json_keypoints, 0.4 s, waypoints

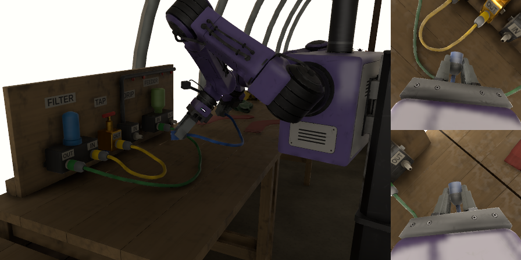R 552 -252 127, 58 -27 -77, -43 -90 0, 29. L 484 115 127, 44 47 -77, 72 -69 -1, 28. Base. Camera -197 954 432, 57 -78 -26, -80 -59 1
{"right": {"points": [482.4, -218.8, 219.2, 561.8, -229.8, 126.8, 541.2, -273.7, 127.0]}, "left": {"points": [430.9, 58.9, 219.1, 501.1, 98.2, 126.8, 466.1, 131.7, 127.2]}, "base": [0.0, 0.0, 0.000]}

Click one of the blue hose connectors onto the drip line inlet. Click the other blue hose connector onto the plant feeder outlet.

{"right": {"points": [595.3, -190.3, 192.2, 669.1, -161.1, 100.2, 674.0, -199.4, 100.0]}, "left": {"points": [547.2, 65.9, 190.8, 624.3, 75.0, 98.8, 619.5, 94.5, 98.9]}, "base": [0.1, 0.0, 0.000]}
